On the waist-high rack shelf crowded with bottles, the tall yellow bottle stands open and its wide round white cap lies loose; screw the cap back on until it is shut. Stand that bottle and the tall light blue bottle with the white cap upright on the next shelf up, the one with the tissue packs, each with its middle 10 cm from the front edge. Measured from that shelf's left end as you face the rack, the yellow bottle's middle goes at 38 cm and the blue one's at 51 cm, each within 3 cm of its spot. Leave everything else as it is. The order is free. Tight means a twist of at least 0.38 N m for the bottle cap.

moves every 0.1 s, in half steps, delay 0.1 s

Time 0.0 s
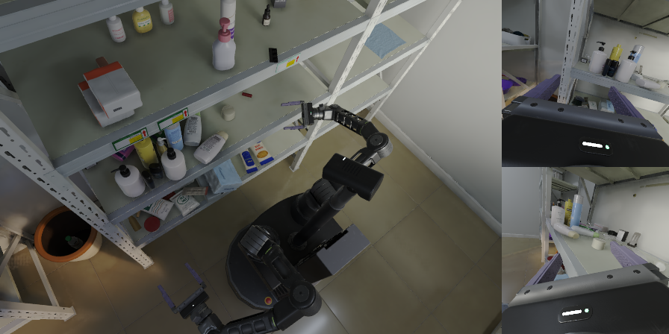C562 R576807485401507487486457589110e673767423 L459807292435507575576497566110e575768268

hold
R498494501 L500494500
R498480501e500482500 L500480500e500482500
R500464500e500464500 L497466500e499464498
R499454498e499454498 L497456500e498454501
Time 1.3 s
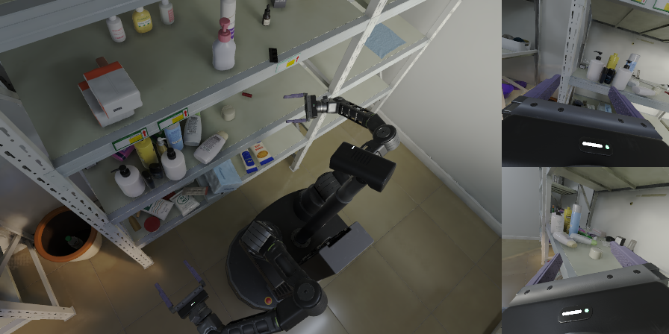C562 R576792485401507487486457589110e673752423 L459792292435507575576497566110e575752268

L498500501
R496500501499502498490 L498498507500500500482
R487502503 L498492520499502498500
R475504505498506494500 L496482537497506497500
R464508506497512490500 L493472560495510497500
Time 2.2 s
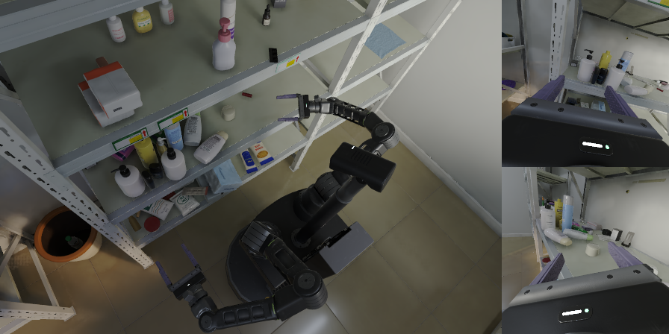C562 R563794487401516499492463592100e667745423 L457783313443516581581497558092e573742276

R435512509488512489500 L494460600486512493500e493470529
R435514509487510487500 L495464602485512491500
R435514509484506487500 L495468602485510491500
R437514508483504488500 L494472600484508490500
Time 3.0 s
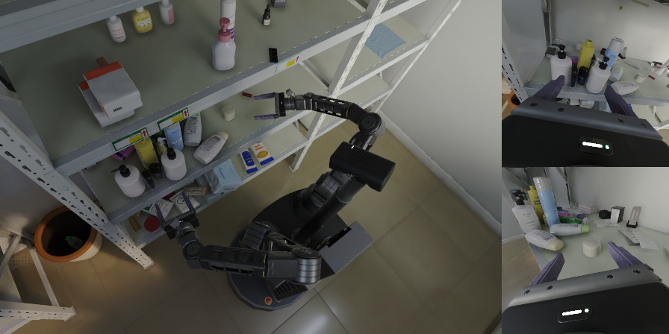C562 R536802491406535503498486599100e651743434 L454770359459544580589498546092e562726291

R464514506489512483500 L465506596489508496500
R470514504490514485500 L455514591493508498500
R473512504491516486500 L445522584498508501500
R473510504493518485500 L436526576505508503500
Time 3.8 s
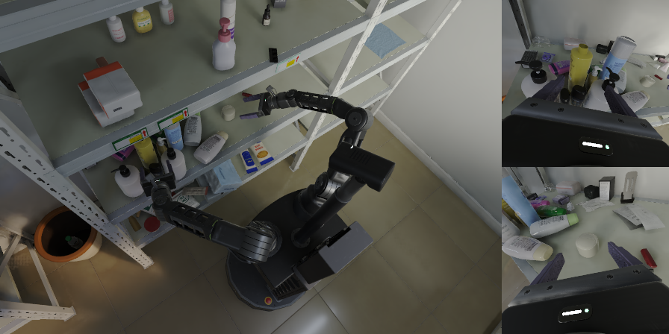C562 R523808494418555515517500599100e636735433 L430780395471545584594499534092e520720305

R497502500499506496500 L464512519511504507500
L484504505
hold
hold
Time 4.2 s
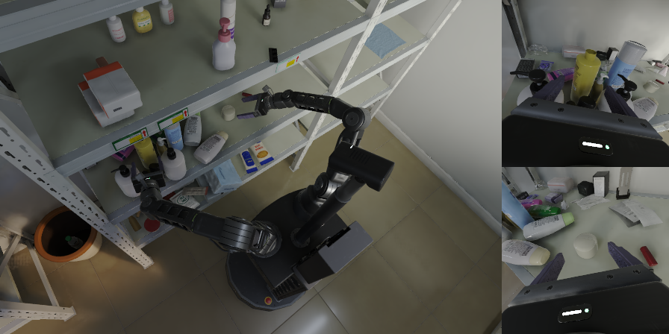C562 R522808495420557518521500598100e635734432 L424783400472539588595500531092e514721309

hold
hold
hold
R502498496 L503496497
hold
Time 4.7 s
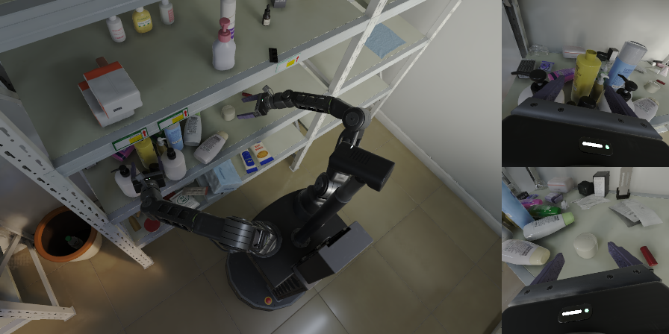C562 R522808494420557517521500598100e635734432 L424783399471539588595500531092e514721309

hold
hold
R491506502 L498502510
R480514504 L493508523
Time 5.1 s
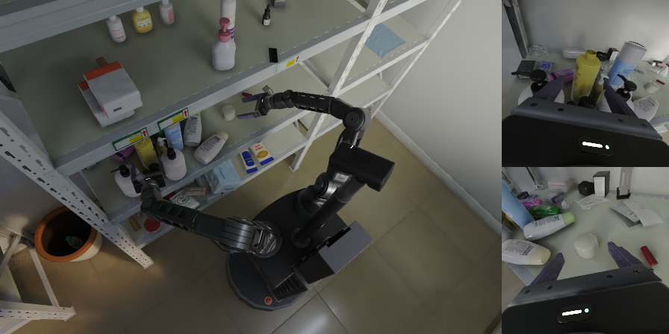C562 R521809494420557517521500598100e634735432 L423783400471539588595500531092e514721309

R462526508 L489518543
R452534511 L484524557
R445538512 L478528565500500500500
R445538512 L480528568
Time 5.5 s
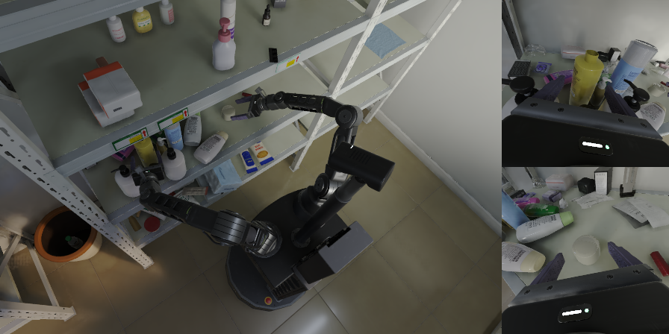C562 R512815496420558517521500598100e629739438 L420787410472539588595500531092e508723314

R454534510 L483524558
R464526506 L487518547
R477514503 L493512532
R488508502 L495506519
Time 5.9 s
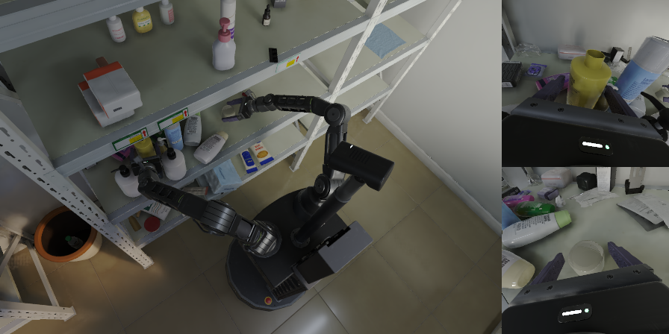C562 R502823499420558517521500598100e620746445 L416793423472539588595500531092e499727324

hold
R500498500 L500498500
L502498499
R502498499500500500460 L502498499500500500460
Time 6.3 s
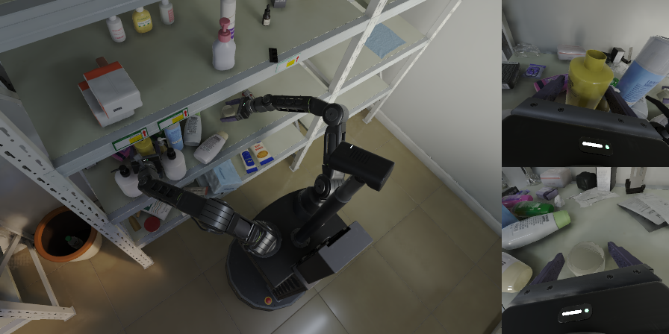C562 R501823499420557517521500598100e619746445 L415793425472539588595500531092e499727325

R503498497500500500460
R503498497500500500460
hold
R502498499500500500460
R502498499500500500462
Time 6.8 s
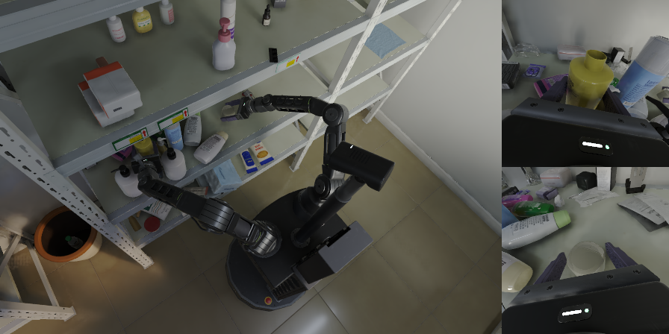C562 R501823499420558517521500598085e619746445 L415793425472539588595500531070e499727325

hold
hold
hold
hold
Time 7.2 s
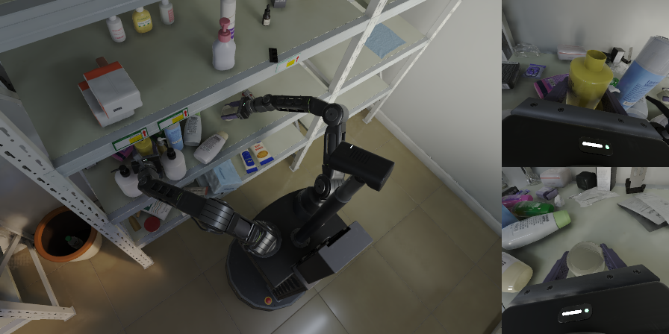C562 R501823499420558517521500598067e619746445 L415793425472539588595500531067e499727325

hold
R504492499 L502486499
R506484498 L502472499
R510472497 L503444497
R515464496 L505424496
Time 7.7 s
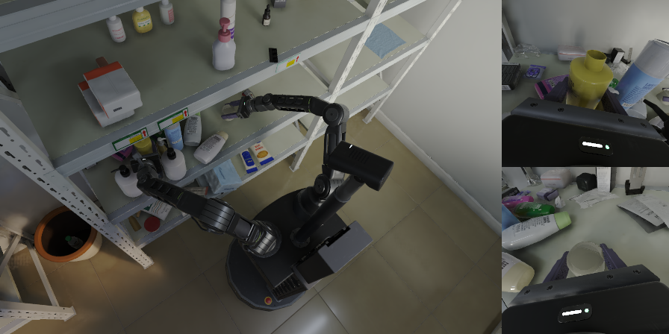C562 R502820499420558517521500598067e620744443 L415789425472540587595499531067e500726324

R519456495 L503408497
R519454495 L503404500
R517456496 L503412500
R515462496 L503424500
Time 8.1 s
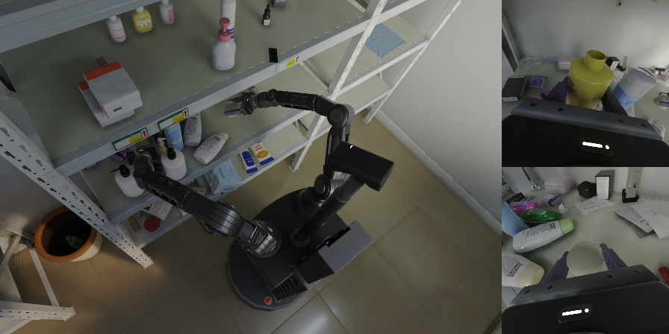C562 R505812498420558518521500598067e621740439 L415772424472540587595500531067e504724321

R512472496 L502440499
R509482498 L502460499
R506490498 L502478499
R504496499 L504490499
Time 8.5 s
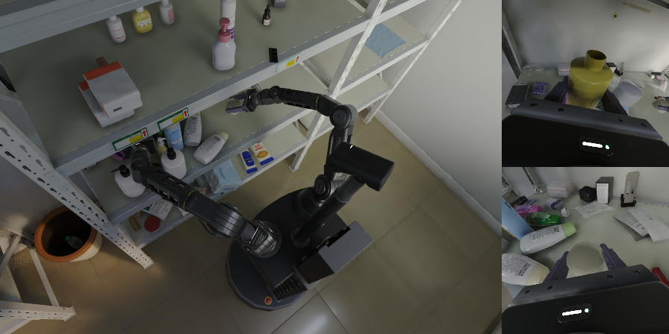C562 R507806498420558517521500598067e623736436 L415762425472540587595500531067e506723320

hold
hold
L503494497
hold
hold
R504498499 L504494499
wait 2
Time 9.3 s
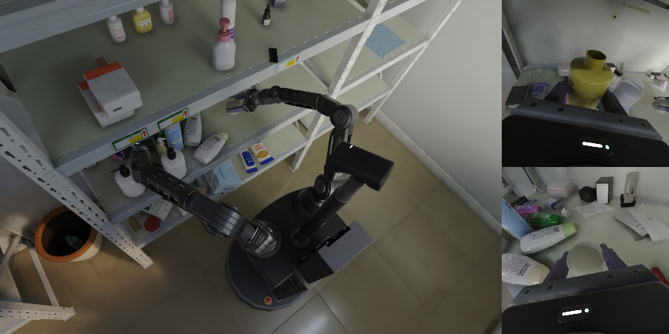C562 R507806498420558517521500598067e623736436 L415761425472539587595500531067e506723320

hold
L509494485
L514494470
L522494448
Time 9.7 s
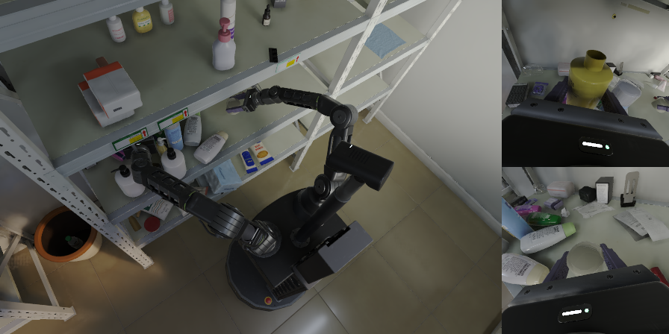C562 R507806498420558517521500598067e623736436 L417761422472539587595500531067e508722318

L530494432
L535494420
L537496413
L539496409
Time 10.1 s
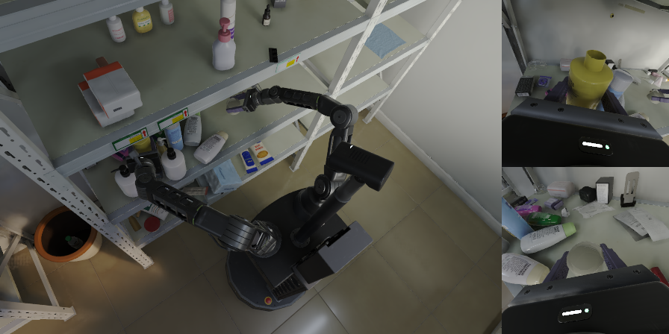C562 R507806498420558517521500598067e623736436 L423761405471539587595500531067e517721307

L539496409
L540498413500504500500
L542502419500508500500
L547508431501516502500
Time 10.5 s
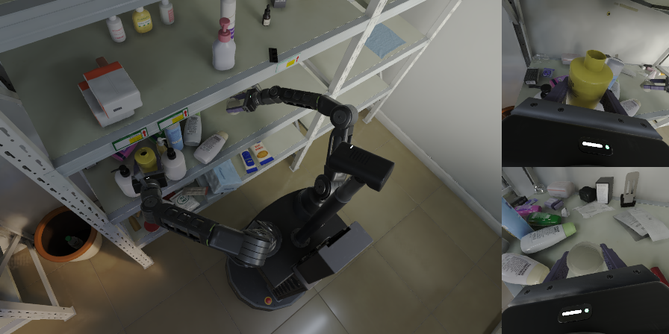C562 R507806498420558517521500598067e623736436 L432762386474539588596500529067e528721297

L552516447501522502500
L563528467500530500500
L573536485500534500500
L582544503500536500500
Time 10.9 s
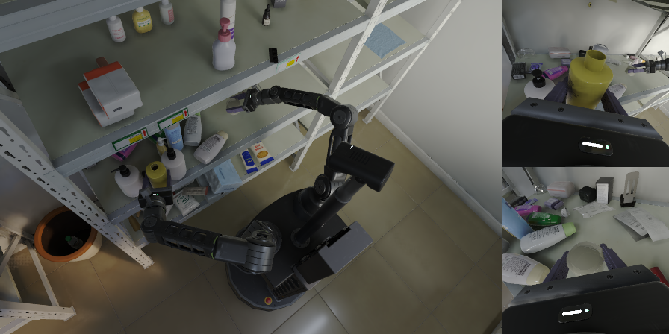C562 R507806498420558517521500598067e623736436 L445768378492539592600500508067e530722294

R503496497 L591548516500536500500
R504490492499500498500 L594550527500532500500
R503484485499498496500 L593550532500530500500
R506476472500498490500 L593548535500528500500
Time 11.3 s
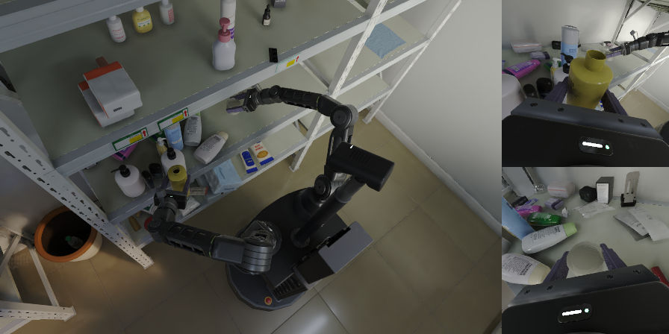C562 R507805496421559517521500598067e622735434 L464780384515539591599500484067e528722294

R511470463497498487500 L591548539500528500500
R519466454497498487500 L590548540500526500500
R525466446498496488500 L588548544500524500500
R530470442498492491500 L588546544500524500500
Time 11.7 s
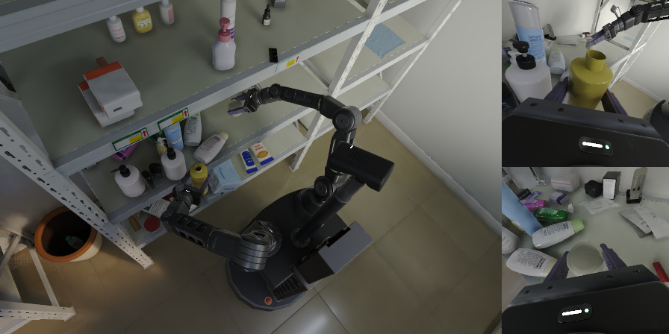C562 R510799488426566515519500598067e622729428 L482790392531539587594501467067e526722296

R533476442498490491500 L588546544499522498500
R536480440498490494500 L586546546499522498500
R539482440499490496500 L585544547500524500500
R539484440499488498500 L585544547500522500500
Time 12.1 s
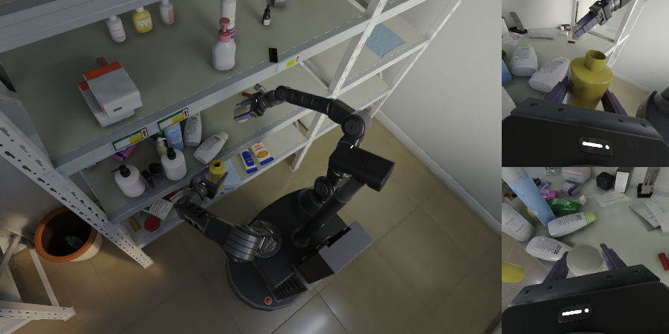C562 R517794475429569509513500599067e627724418 L501801403546538580587500450067e519721302

R539488440500486500500 L586544548498522501500
R539492440500486500500 L585544547498524501500
R540494439498484501500 L585544547499524498500
R539496437500482503500 L585544547499522498500
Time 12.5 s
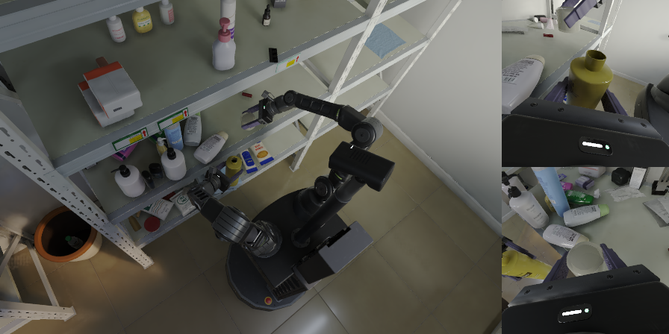C562 R525792462428570502503500600067e634720408 L519812414559539571576500436067e510721316

R537500438500482503500 L585542547500522500500
R537504438498480504500 L586540546500524500500
R537508438498480507500 L585540544500526500500e489524600
R535512438498478507500 L578536539500524500500
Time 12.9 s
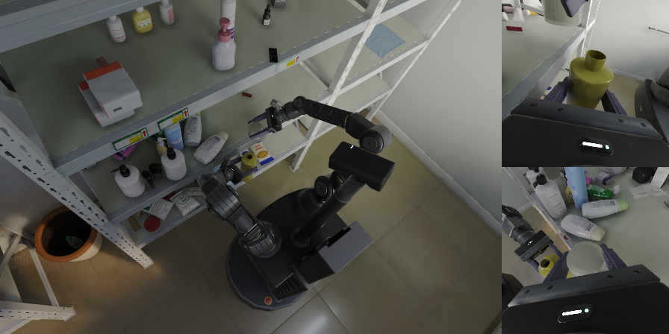C562 R534792448426567492489500599067e640719398 L538822425571539558563500423067e504725336

R532516441498476507500 L569530534500522500500
R527520444499478508500 L550520526500516500500
R525522449498478510500 L531512516500510500500
R519522454496480508500 L515504506
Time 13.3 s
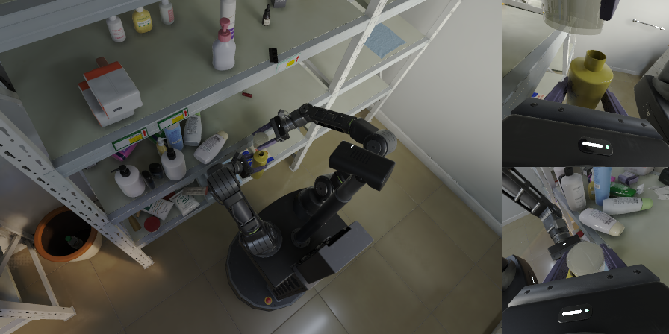C562 R540797436424562479473500596067e643719393 L552829432579539547551500414067e503731354

R515520462497482505500
R512514470498486504500
R508508481498492504500
R505504491498496501500
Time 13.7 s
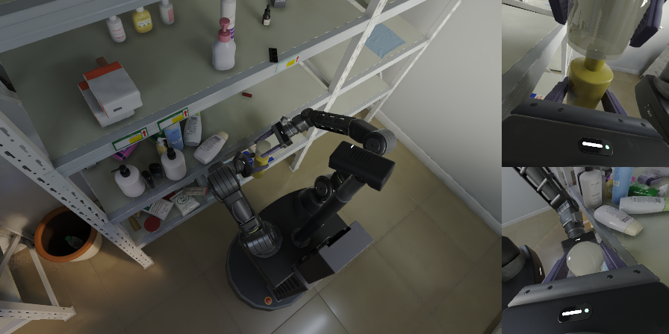C562 R543800429425558469462500592067e643719394 L553830433579539547551500414067e503731356

hold
hold
hold
hold
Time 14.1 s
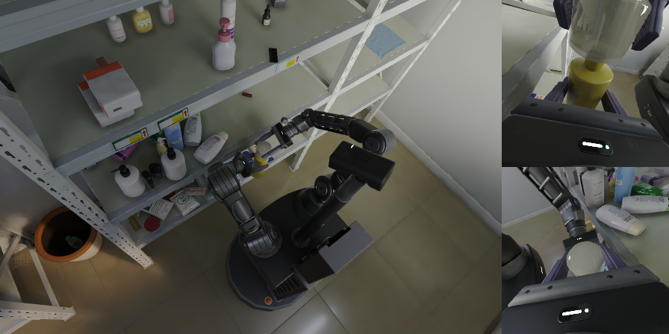C562 R544801428425557467461501592067e643719395 L553830433579539547551500414067e503731356

hold
R497498497 L499496498
hold
hold
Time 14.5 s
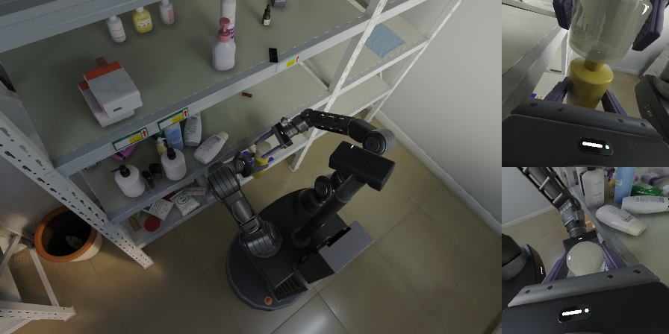C562 R543801428425558467461501592067e643719395 L553830433579539547551500414067e503732356

hold
R503504497
R503510497
R505516496
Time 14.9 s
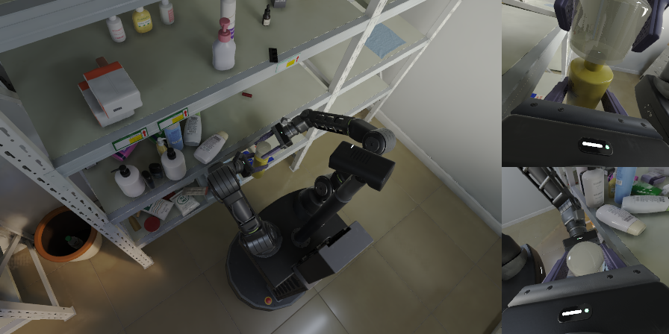C562 R543802428425557468461501592067e642719396 L553830433579539547551500414067e503732356

R505522496
R503524497
R503522497
R503516497
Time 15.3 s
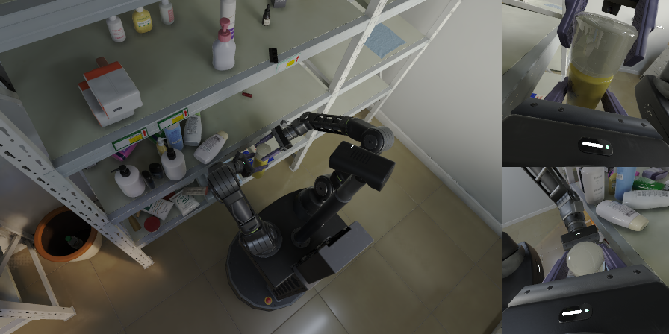C562 R544807428425557467461501592067e641719398 L553830433579539547551500414067e503732356

R500512497
hold
L500494497
hold
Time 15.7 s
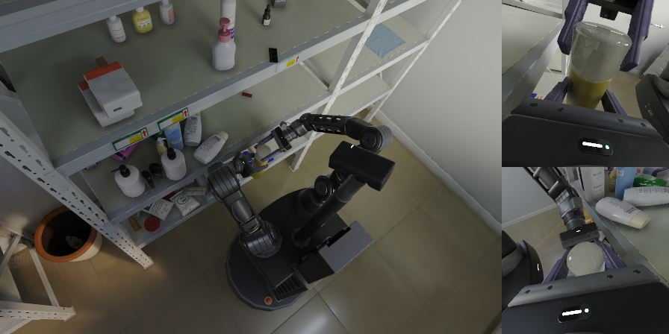C562 R544808428425557467461501592067e641719399 L553830433579539547551500414067e503732356

hold
R502502499501500502521
hold
hold
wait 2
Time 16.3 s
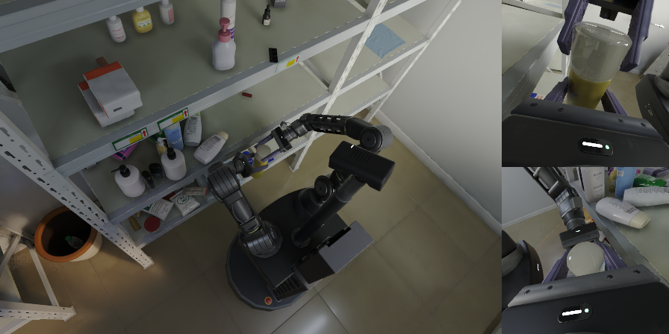C562 R544809428425557467461501592076e641720400 L553830433580539547551500414067e503732356

R500498497
hold
hold
R500498497503500497500
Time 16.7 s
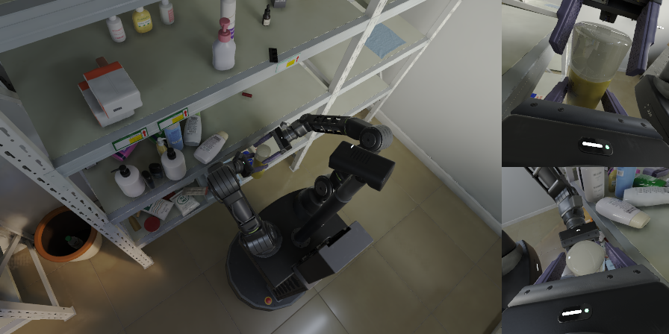C562 R544809428425557467461500592088e641720400 L553830433580539547551500414067e503732356

R502498499505500493500
R502500499505500488500
R503502497508500481500
R504504499510500474500
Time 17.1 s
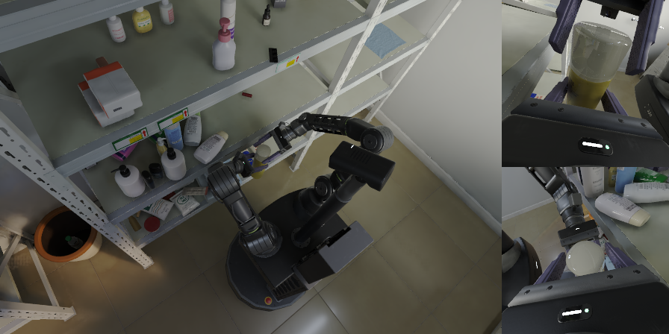C562 R544809428430565470461500592088e641719397 L553830433580539547551500414067e503732356

R504504499512500470500
R506504501513500469500
R506502501516500469500
R506502501515500467500
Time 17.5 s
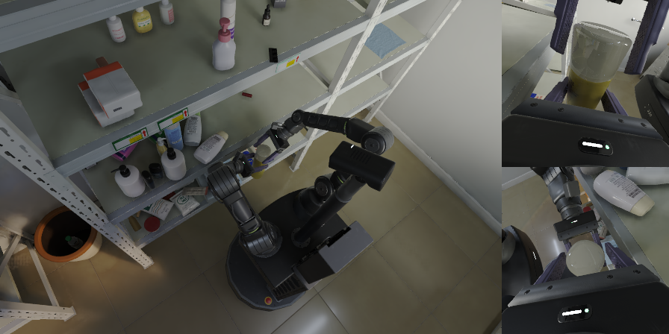C562 R545811429448582477461500592088e641719396 L553830433580539547551500414067e503732356

R506502501513500469500
R506502501513500469500
R508502501515500467500
R508500501515500467500
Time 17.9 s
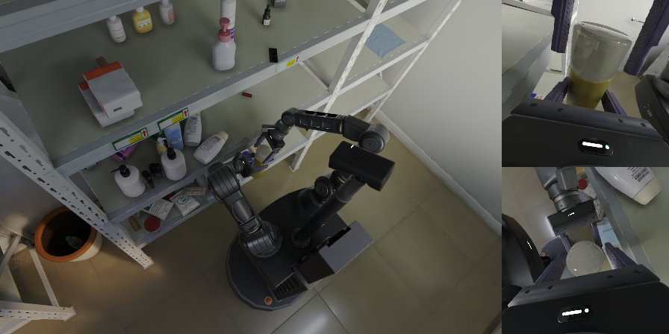C562 R547811429470594487460500592088e637719400 L553830433579539547551500414067e503732356

R508500501513500469500
R508500501514500470500
R507498499514500473500
R506498501511500478500
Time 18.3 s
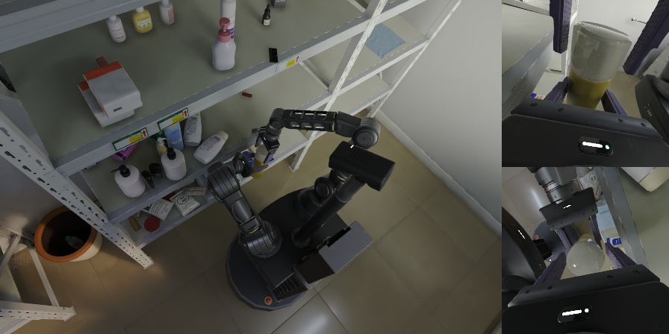C562 R548811430490599496460500592088e632719405 L552830433579539547551500414067e503732356

R503498500506500485500
R504500499504490492500
R503500497502468496500e497506513
R503498497502440499500
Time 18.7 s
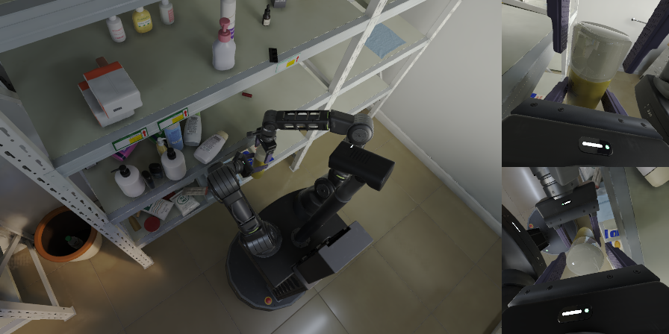C562 R549811430500600500450500587088e628720410 L552830433579539547551500414067e503732356

R502498499500414500500
R500498497500400500500
R500500497500396500500
R500500497500394500500
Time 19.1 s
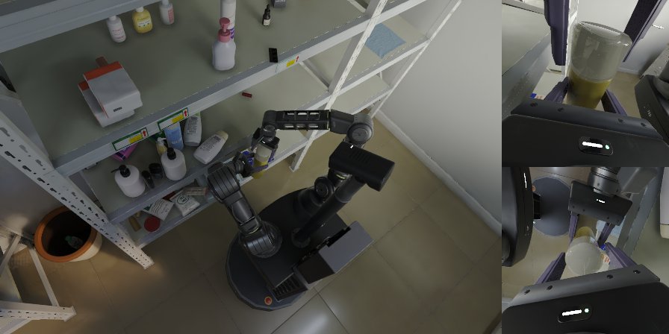C562 R549811431500600500409500542088e628721411 L553830433580539547551500414067e503732356

R500500497500396500500
R502498499500394500500
R502498499500396500500
R502498499500396500500
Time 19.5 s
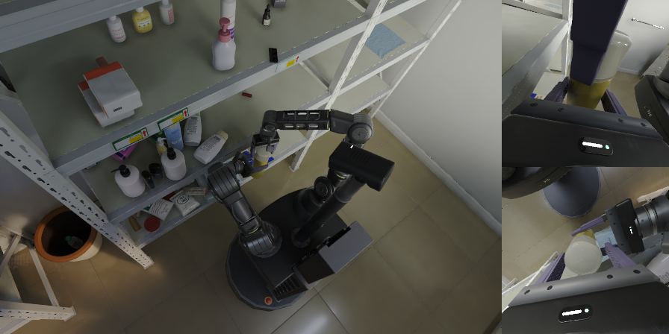C562 R549811430500600500411500454088e628721411 L553830433580539547551500414067e503732356

R503500497500396500500
R502498496500394500500
R500498497500394500500e502504512
R502498499502396499500
